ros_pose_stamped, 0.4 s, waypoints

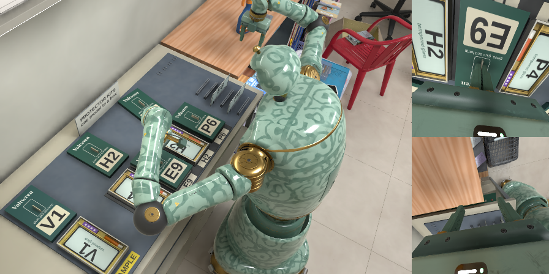R 421 -397 973, 0 0 -100, -100 -2 0, 75. L 438 275 876, 0 -1 -100, -2 100 -1, 1. Base. Camera 37 846 1898, 24 -58 -78, -86 -50 11
right_pose: {position: {x: 0.4212, y: -0.3968, z: 0.9731}, orientation: {x: -0.714, y: 0.700, z: -0.003, w: 0.001}}
right_gripper: {position: 0.0747}
left_pose: {position: {x: 0.4376, y: 0.2755, z: 0.8757}, orientation: {x: 0.009, y: -1.000, z: 0.003, w: 0.002}}
left_gripper: {position: 0.0012}
base: {forward: 0.0000, left: 0.0000, turn_left: 0.000}

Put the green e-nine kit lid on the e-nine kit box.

right_pose: {position: {x: 0.4212, y: -0.3967, z: 0.9731}, orientation: {x: -0.714, y: 0.700, z: -0.002, w: 0.001}}
left_pose: {position: {x: 0.4376, y: 0.2757, z: 0.8664}, orientation: {x: 0.009, y: -1.000, z: 0.003, w: 0.001}}
left_gripper: {position: 0.0002}
base: {forward: 0.0000, left: -0.0001, turn_left: 0.000}
